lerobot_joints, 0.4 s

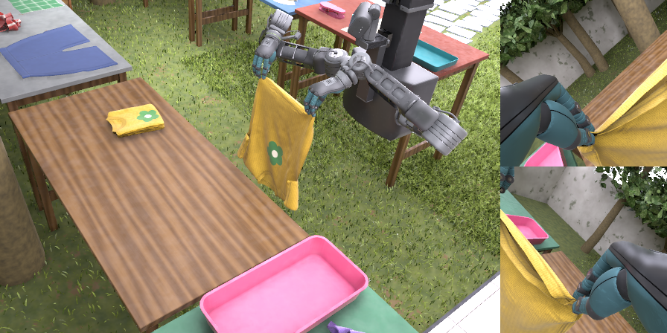R joints 73 64 -29 126 85 -84 28, 451 -214 446, 24 14 -96, 83 48 28, 0, tips 15 37 125, 21 51 126, 4 52 127, -12 47 121. L joints 123 45 -82 127 78 -83 72, 438 63 445, 26 -6 -96, -94 23 -27, 0, tips 16 -40 125, 21 -51 126, 9 -53 126, -12 -47 122. Torso joints 293. Base. Camera 1420 1108 1335, -45 -63 -63, -84 54 6
{"right_j1.pos": 72.7, "right_j2.pos": 63.7, "right_j3.pos": -28.7, "right_j4.pos": 126.2, "right_j5.pos": 84.9, "right_j6.pos": -84.4, "right_j7.pos": 27.8, "right_grip.pos": 0, "right_thumb_x.pos": 15.3, "right_thumb_y.pos": 37.2, "right_thumb_z.pos": 125.3, "right_index_x.pos": 21.1, "right_index_y.pos": 51.2, "right_index_z.pos": 125.9, "right_middle_x.pos": 3.6, "right_middle_y.pos": 51.6, "right_middle_z.pos": 126.6, "right_ring_x.pos": -12.4, "right_ring_y.pos": 46.9, "right_ring_z.pos": 121.2, "left_j1.pos": 123.3, "left_j2.pos": 44.7, "left_j3.pos": -82.4, "left_j4.pos": 126.6, "left_j5.pos": 77.8, "left_j6.pos": -82.8, "left_j7.pos": 71.9, "left_grip.pos": 0, "left_thumb_x.pos": 15.9, "left_thumb_y.pos": -39.7, "left_thumb_z.pos": 125.4, "left_index_x.pos": 21.4, "left_index_y.pos": -51.4, "left_index_z.pos": 126.0, "left_middle_x.pos": 8.9, "left_middle_y.pos": -52.9, "left_middle_z.pos": 126.0, "left_ring_x.pos": -12.5, "left_ring_y.pos": -47.0, "left_ring_z.pos": 121.9, "t1.pos": 292.7, "forward.pos": 0.0, "left.pos": 0.0, "turn_left.pos": 0.0}

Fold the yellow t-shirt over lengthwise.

{"right_j1.pos": 71.3, "right_j2.pos": 64.2, "right_j3.pos": -29.2, "right_j4.pos": 126.9, "right_j5.pos": 84.5, "right_j6.pos": -83.9, "right_j7.pos": 27.7, "right_grip.pos": 0, "right_thumb_x.pos": 21.2, "right_thumb_y.pos": 83.0, "right_thumb_z.pos": 99.1, "right_index_x.pos": 18.1, "right_index_y.pos": 22.9, "right_index_z.pos": 111.0, "right_middle_x.pos": 5.2, "right_middle_y.pos": 35.8, "right_middle_z.pos": 117.7, "right_ring_x.pos": -12.4, "right_ring_y.pos": 47.5, "right_ring_z.pos": 122.0, "left_j1.pos": 122.1, "left_j2.pos": 44.9, "left_j3.pos": -83.1, "left_j4.pos": 127.4, "left_j5.pos": 77.0, "left_j6.pos": -82.5, "left_j7.pos": 72.5, "left_grip.pos": 0, "left_thumb_x.pos": 21.7, "left_thumb_y.pos": -84.5, "left_thumb_z.pos": 97.7, "left_index_x.pos": 18.4, "left_index_y.pos": -23.7, "left_index_z.pos": 111.0, "left_middle_x.pos": 4.9, "left_middle_y.pos": -38.9, "left_middle_z.pos": 118.2, "left_ring_x.pos": -12.5, "left_ring_y.pos": -47.6, "left_ring_z.pos": 121.9, "t1.pos": 292.7, "forward.pos": -0.1, "left.pos": 0.0, "turn_left.pos": 0.0}
